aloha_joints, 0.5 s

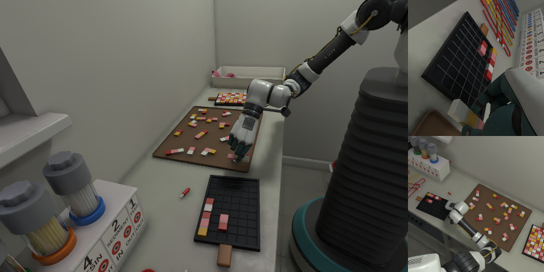R joints 3 38 108 31 -64 -17, 477 -410 72, 14 -28 -95, 92 39 2, 9, tips 15 29 124, 16 61 126, 6 45 63, -10 43 56, -22 42 51. Torso joints 364. Base. Camera 984 -115 526, -64 -56 -53, -62 78 -7
[0.045, 0.662, 1.887, 0.545, -1.117, -0.288, 0.09, 0.015, 0.029, 0.124, 0.016, 0.061, 0.126, 0.006, 0.045, 0.063, -0.010, 0.043, 0.056, -0.022, 0.042, 0.051, 0.364, 0.000, 0.000, 0.000]

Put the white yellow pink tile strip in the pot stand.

[0.197, 0.372, 1.778, 0.070, -1.268, -0.051, 0.00, 0.017, 0.040, 0.121, 0.017, 0.049, 0.122, 0.006, 0.045, 0.063, -0.010, 0.044, 0.055, -0.022, 0.042, 0.051, 0.364, 0.000, 0.000, 0.000]
